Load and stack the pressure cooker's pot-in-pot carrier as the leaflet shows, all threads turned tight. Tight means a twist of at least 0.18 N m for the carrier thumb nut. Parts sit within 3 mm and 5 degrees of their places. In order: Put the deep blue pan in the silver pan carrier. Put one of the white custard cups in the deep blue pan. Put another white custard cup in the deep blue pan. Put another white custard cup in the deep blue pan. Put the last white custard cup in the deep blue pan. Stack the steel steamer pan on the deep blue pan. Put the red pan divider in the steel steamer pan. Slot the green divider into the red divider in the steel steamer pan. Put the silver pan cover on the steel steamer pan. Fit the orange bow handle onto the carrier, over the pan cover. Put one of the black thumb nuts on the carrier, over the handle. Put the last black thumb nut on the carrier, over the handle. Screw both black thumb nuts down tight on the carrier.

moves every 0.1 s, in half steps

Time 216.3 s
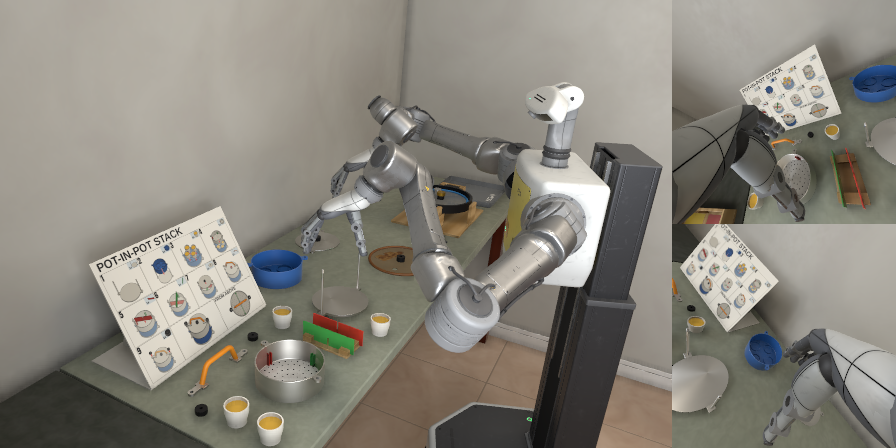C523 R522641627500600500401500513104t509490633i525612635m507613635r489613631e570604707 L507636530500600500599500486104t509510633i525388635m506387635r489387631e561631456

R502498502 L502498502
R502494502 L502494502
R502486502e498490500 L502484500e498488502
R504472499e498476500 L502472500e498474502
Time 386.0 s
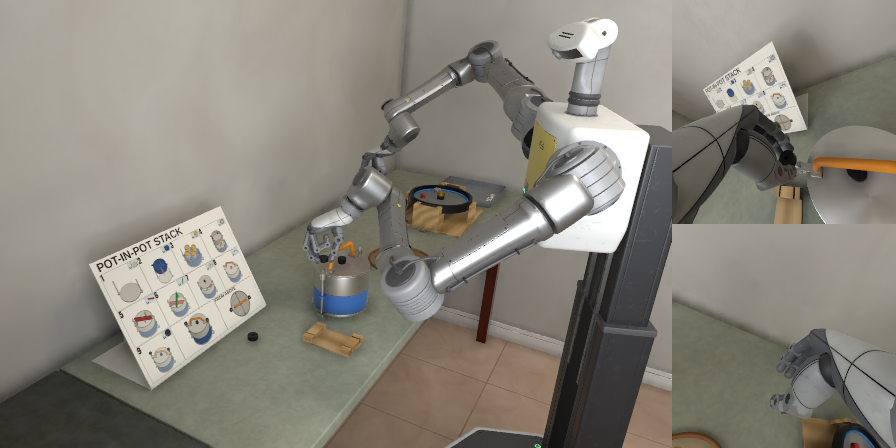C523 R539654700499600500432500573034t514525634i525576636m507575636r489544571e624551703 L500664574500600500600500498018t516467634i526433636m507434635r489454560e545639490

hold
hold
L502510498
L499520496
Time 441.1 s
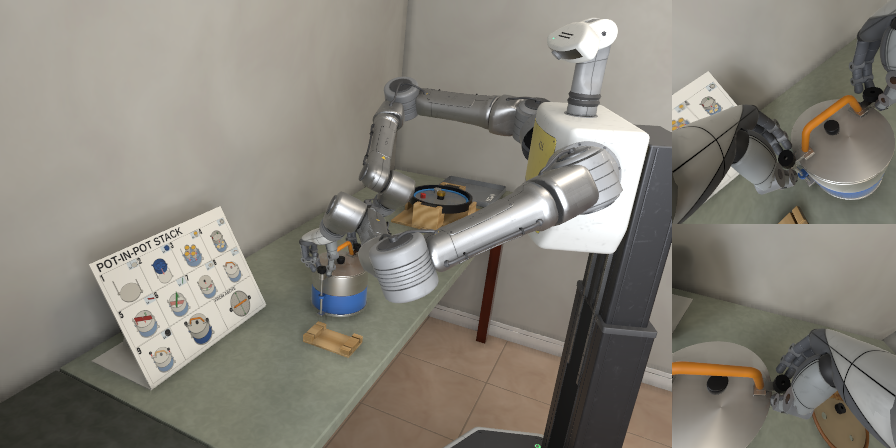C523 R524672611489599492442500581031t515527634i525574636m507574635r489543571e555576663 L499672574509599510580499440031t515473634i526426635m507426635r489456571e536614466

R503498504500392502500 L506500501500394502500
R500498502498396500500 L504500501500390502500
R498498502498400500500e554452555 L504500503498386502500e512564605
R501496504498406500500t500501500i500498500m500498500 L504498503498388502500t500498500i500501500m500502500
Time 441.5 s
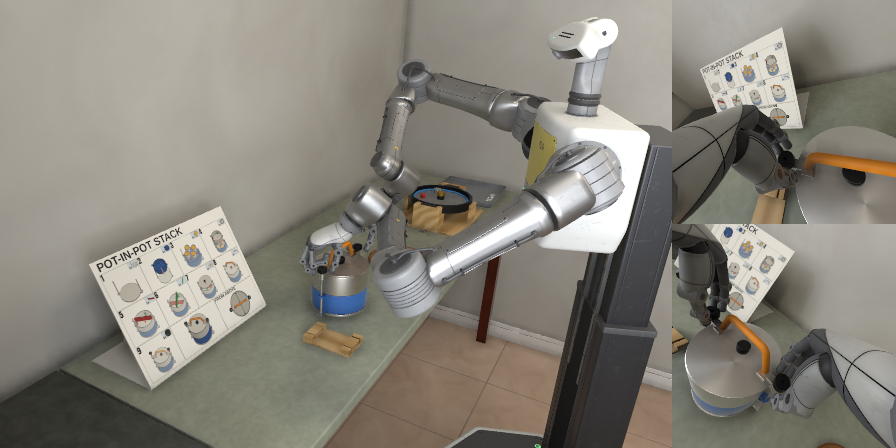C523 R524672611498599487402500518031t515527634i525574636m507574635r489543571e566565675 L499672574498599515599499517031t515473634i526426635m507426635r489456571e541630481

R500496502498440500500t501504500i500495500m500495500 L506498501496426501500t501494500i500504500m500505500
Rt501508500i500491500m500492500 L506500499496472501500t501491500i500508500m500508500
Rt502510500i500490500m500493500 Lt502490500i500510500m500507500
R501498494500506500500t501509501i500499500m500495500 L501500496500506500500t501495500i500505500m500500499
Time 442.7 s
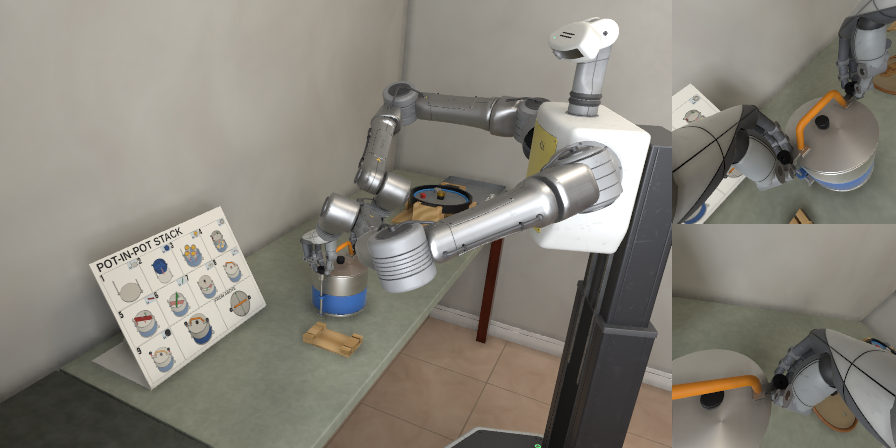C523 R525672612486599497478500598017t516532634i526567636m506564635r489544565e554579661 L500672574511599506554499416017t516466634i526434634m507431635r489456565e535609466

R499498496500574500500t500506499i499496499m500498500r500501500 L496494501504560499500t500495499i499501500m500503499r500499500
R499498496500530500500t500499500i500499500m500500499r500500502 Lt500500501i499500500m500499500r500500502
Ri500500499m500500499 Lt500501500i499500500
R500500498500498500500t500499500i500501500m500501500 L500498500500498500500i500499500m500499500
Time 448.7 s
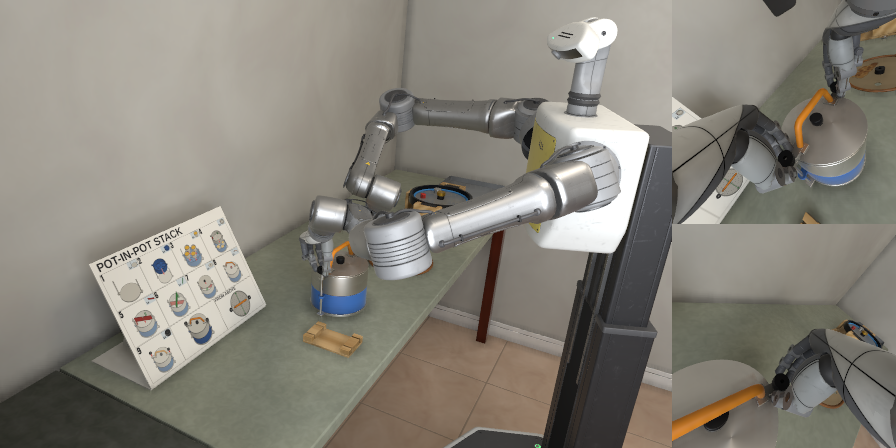C523 R524672611487599499483499599022t515530634i526570635m506567634r489544567e552583657 L499672574512599507551499414022t515469634i526431635m507430635r489456567e533604467

R502498502500394502500t499496500i500504500m500504500 L506498497500410500500t499503500i500496500m500496500
R502498502500388500500t500497500m500504500 L506498499500400502500i500497500
R503498504500392500500t500499500i500502500 L506500501500394502500t500502500
R501496504498398500500 L504498503500390502500i500499500r500500501
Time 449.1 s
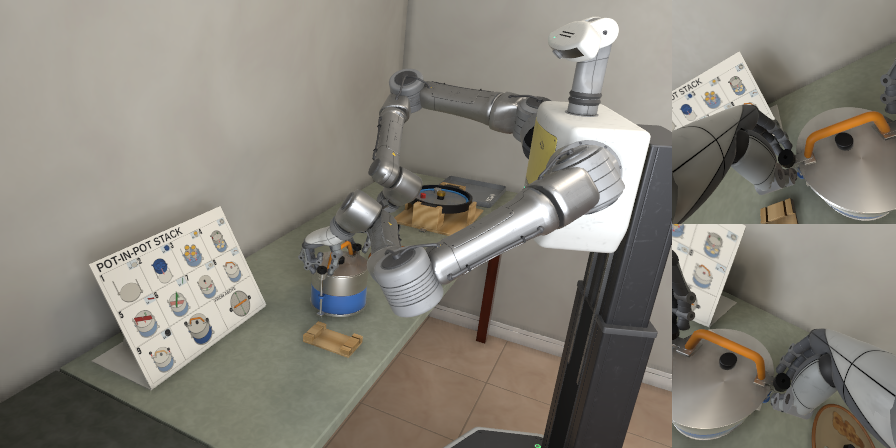C523 R524672611492599490417499555029t515527634i525573635m506571634r489544567e559571668 L499672574505599514596499471028t515472634i526428635m507426635r489456567e539623470

R501498504498400500500m500499500 L504500503500386502500t500501500i500499500r500500503
R501498504498404500500m500502501r500500505e549450546 L504500503498386502500m500501500r500500504e512556617
R501498504498434500500t501504500i500496500m500498501 L506498501496418503500t500497501i500504500m500504500
R500496500498474500500t501507500i500493500m500495501 L506496499496464501500t501493501i500508500m500507500
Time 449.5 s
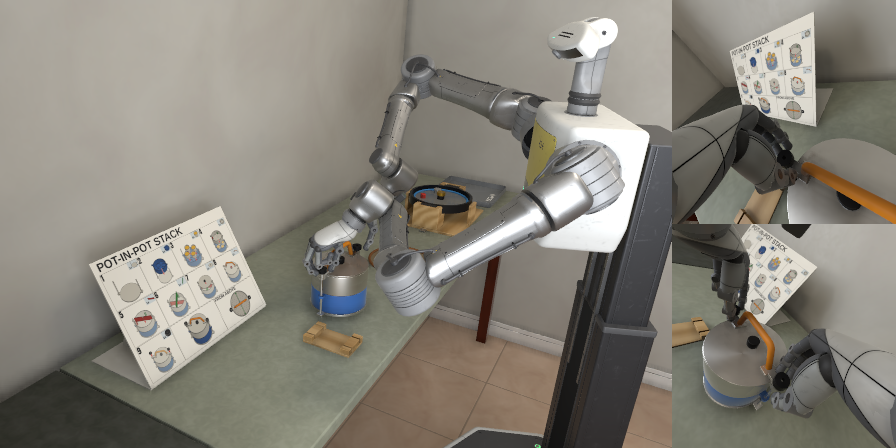C523 R524672612499599486400499501025t515530634i525572636m506571635r489543571e569562677 L500672575494599514593500537026t515471634i526429635m507428635r489456571e543635489

Rt502510500i500490500m500491500 L501498496498492500500t502490500i500510500m500510500
Rt501506501i500499500m501500500 L501500496500502500500t500499500i499500500m500501500
R504498497500530500500t500503499i499498499m500499499r500500499 L502500498500536500500t500496498i499500499m500502498r500500499
R506500497500568500500t501509496i499496497m500496497r500500497 L502500498500580500500t501489496i498503498m500504497r500500497e485462417
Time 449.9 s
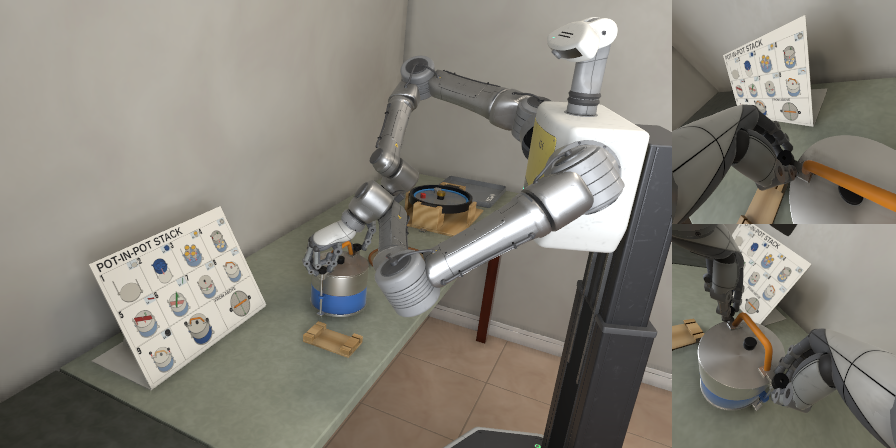C523 R524672612497599486401499515020t516534634i526570636m507569635r489544571e569562677 L500672575497599514598500521020t516467634i526432635m507430635r489456571e542634488

R503500494500592500500t501513495i499492497m500493497e451550454 L499498496500606500500t501486496i499506498m500507497
R503500494500602500500t501512496r500500497 L499498494502612500500t501487496i499506498r500500497
R503498496502606500500t501513496i499491498m500493498r500500497 L497498496502610500500t501487496i499506498m500508497r500500497
R503498496502610500500t501513496r500500497e448554430 L498496498502606500500t501487496r500500497e477414449
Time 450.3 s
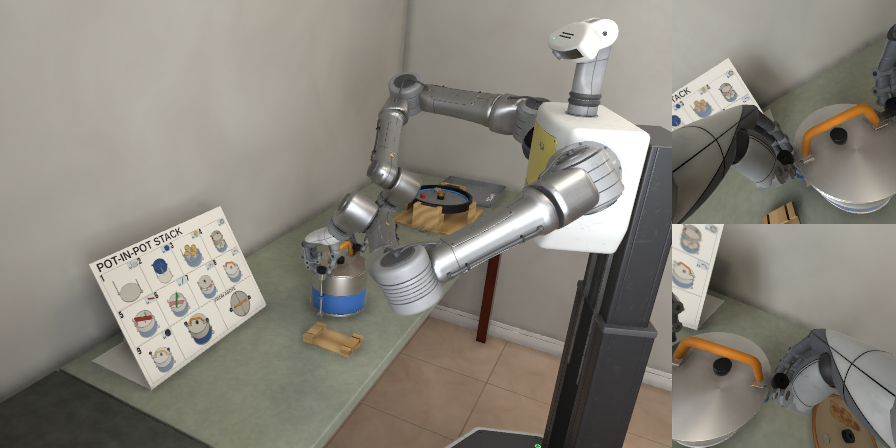C523 R524672612489599490430500572018t516534634i526569635m507567635r489544567e559573667 L500672574507599511588500452018t516466634i525433635m507431635r489456567e539622469

R501498496502610500500t501513496r500500497 L498496498502600498500t500487496r500500497
R501498496502610500500t501514496i498492498m500495498r500501497 L498496500502592498500t500487496r500499497
R501498496500584500500t500507498i499496499m500498499r500500499e478534457 L498496500504568499500t500493498i500503499m500504499r500500499
R502498498500542500500t500501500i500501500m500501500r500500502 L498494500504532499500t500499500i501500500m500500501r500500502
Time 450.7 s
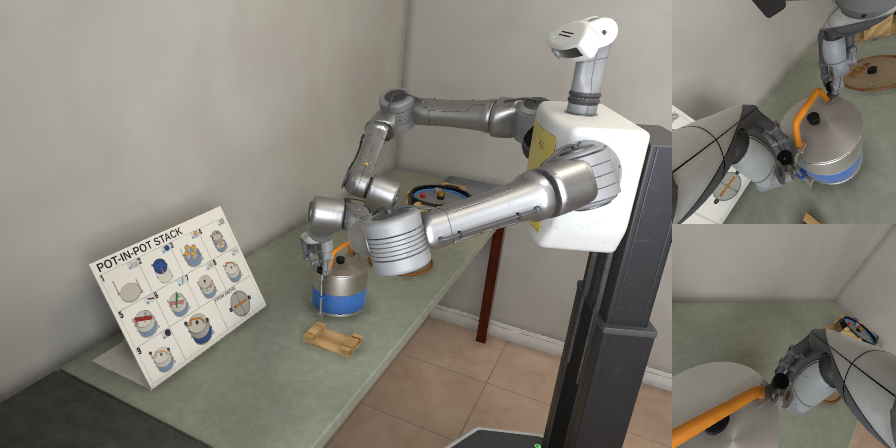C523 R524672611486599500499500600019t516533634i526569635m507567635r489544564e552583656 L499672574513599505538500408019t516467634i526433635m507431635r489456564e533602467

Rt500499500 Lt500500499i500499500m500499500
Ri500501500 Lt500500499m500499500
Ri500501500m500501500 Lt500500499i499499500m500499499
Rt500499500i500501500m500501500 Lt500501500i500499500m500498500
Rt499497500i500504500m500504500 Lt500502501i500497500m500497500
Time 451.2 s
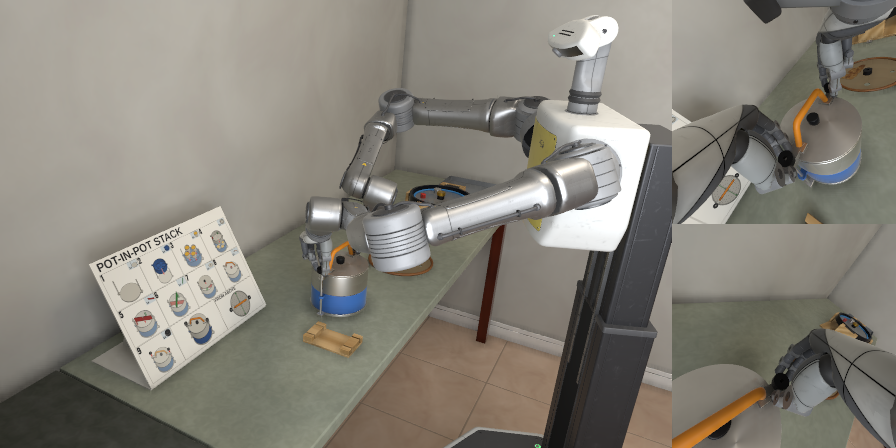C523 R524672611486599501502500600022t515531634i526571636m507569635r489544566e551583655 L499672574513599506538500407023t515469633i525431635m507429635r489456566e532601468

Rt499496500i500503500m500504500 Li500497500
Li500498500
R502498500500494500500t499496500m500501500 L504500499500494500500t500501500i500498500r500501503
R500498502500458500500m500499500 L504502499498466500500t500502500r500501504
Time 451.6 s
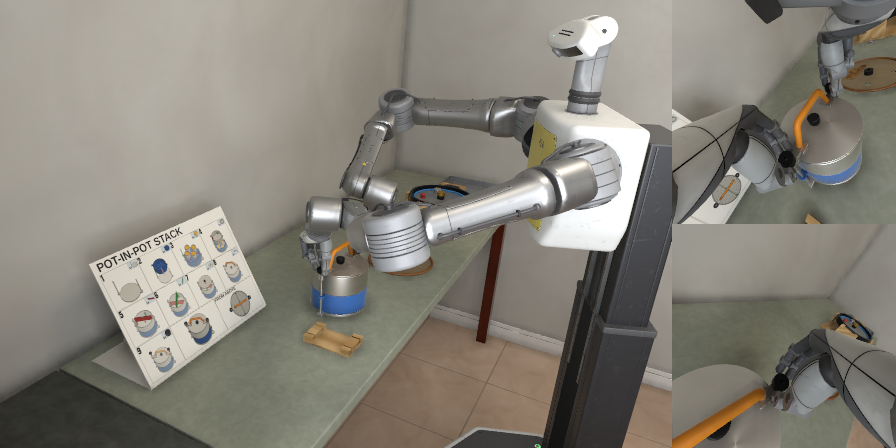C523 R524672611486599500500500600027t515530633i526574636m507573635r489544566e551583655 L499672574513599506539500408027t515471634i525428635m507427635r489456567e532601467

R499498504500418500500 L506502497498434502500i500498501m500499500r500500504
R501496504500398502500m500499500 L508498499500412502500
R503496504500392502500t500501500m500502500r500499502 L508498501500402502500
R503498504500394500500t500501500r500499504 L504498501500396502500r500500501
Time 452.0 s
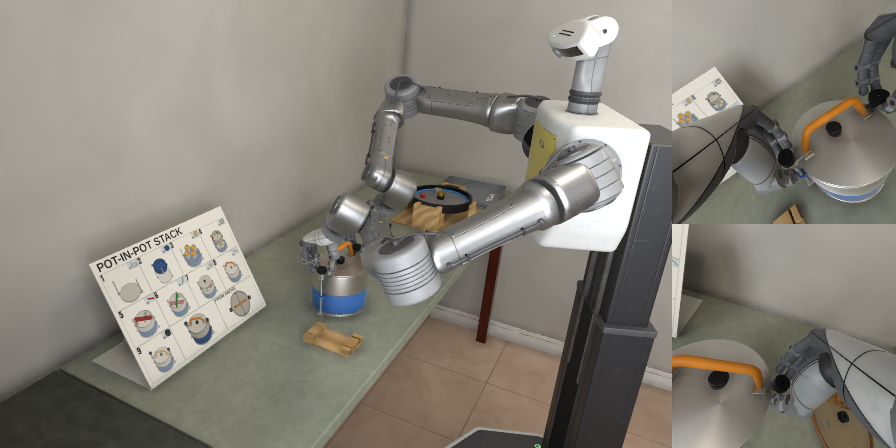C523 R524672611489599492436499577029t515527634i526574636m507572635r489544567e557573665 L500672574508599511584499445030t515472634i525426636m507426635r489456570e538618467

R501498504500396500500r500500504 L502500502498390502500
R499498504498398500500t500500501i499501500e552448556 L504500503498386502500e514566601
R499498504498402500500t500499501i499499500 L506498503498386502500i500502500
R502496502498434500500t500503500i499495500m500496500r500500501 L506498501498420502500t501496500i500505500m500504500
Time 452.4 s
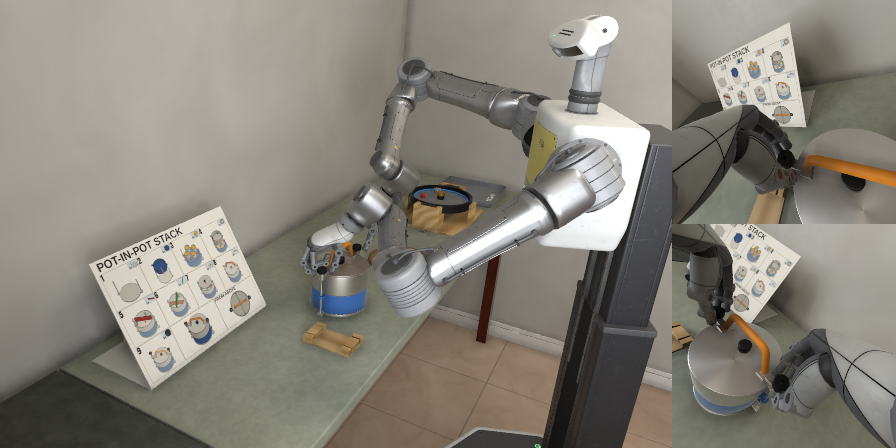C523 R523672612498599487401499512030t515527634i526574636m507574635r489544571e567562676 L499672574497599514597499525030t515472634i525426636m507426635r489456571e542633486

R502496502498472500500t501506500i500491500m500493500 L506498499496464501500t501493500i500508500m500507500
Rt502509500i500492500m500490500 L502498498498492500500t500499500m500510500
R499498496500502500500t502509500i500499499m500495500 L500500498498502500500t500497499i500502499m500501499
R501498496500530500500t500499500i500501499 L502500498500536500500t501492498i499503498m500501498r500500499e489478463
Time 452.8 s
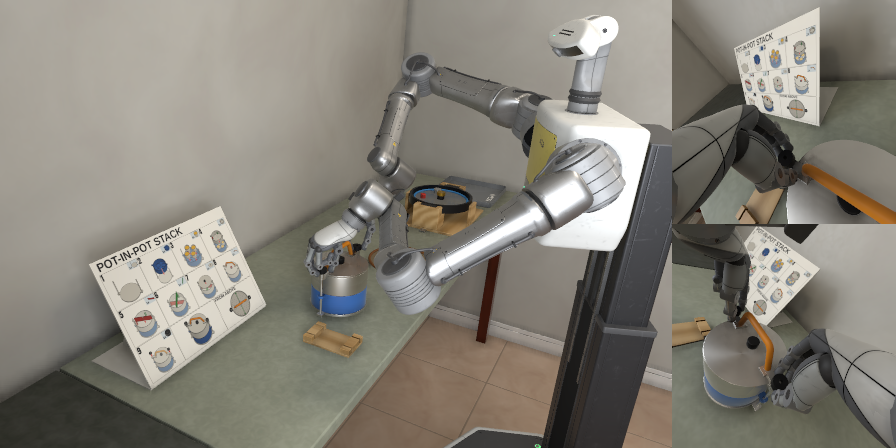C523 R523672612500599486400499500019t515532635i526568636m507566636r489544571e569560677 L499672574495599512592500539025t515473635i526432636m507431636r489456571e543635491

R503500496500566500500t501506498i499494499m500499499r500500499 L502500498500580500500t501485496i499504498m500502498r500500497
R505500495500592500500t501513496i499491498m500496498r500500497e454548458 L499498496500604500500t501485496i499507498m500506498r500500497e484446397
R505500493500602500500t502519494i499490497m499494497 L499496496502612500500t500489497i499507498r500500497
R501500494502606500500t502518495i499490497r500500497 L500496498502610500500t500488497i499508498m500506498r500500497e484428423
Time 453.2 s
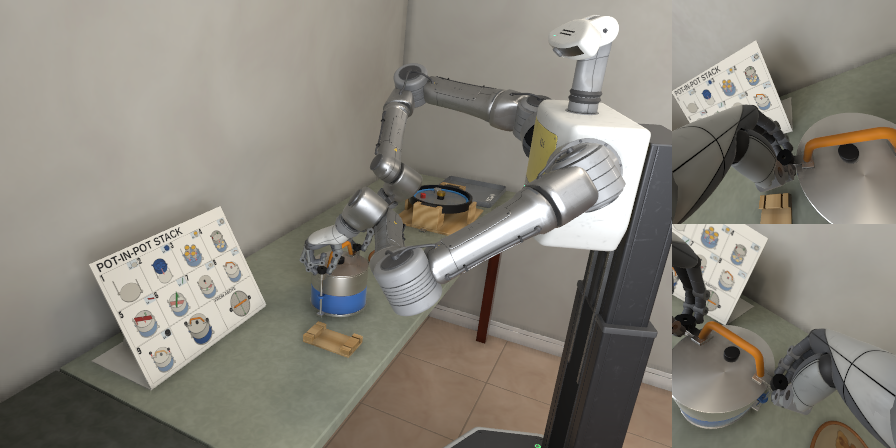C523 R524672612492599488417500556018t515532634i526567636m507565635r489544569e561569671 L500673574504599512596500471018t516466633i526432635m507431634r489456568e540624473

R501498494502610500500t502518495m500494498r500500497 L500496500502606500500t500488497r500500497
R501498494502612502500t502517495m500495498r500500497 L500498500504600497500t500488497r500500497
R499498494502610500500t502517495i498492498r500500497 L500498502504596497500t500489497i499507498r500499497
R499498496502582500500t501508498i499496499m500498499r500500499 L500496502504568499500t500495498i499503499m500503499r500500499
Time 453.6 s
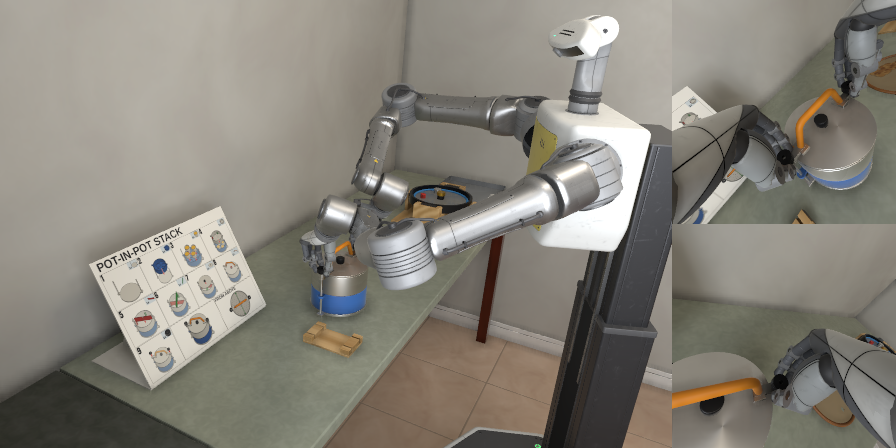C523 R524672612486599498483500599017t515532634i526566636m506565635r489544565e553581658 L499673574511599506550500413018t516466634i525432635m507431634r489456564e534605467

R498498498500538500500t500499500i500500499m500499500r500500502 L500494502502530500500t500499500i500501500m500499500r500500502
R500498500500510502500i500500499m500500499 Lt500499500i501501500
Rt500499500i500501500 Lt500500499i501501499m500498500
Rm500501500 Lt500499499i500499499m500498500
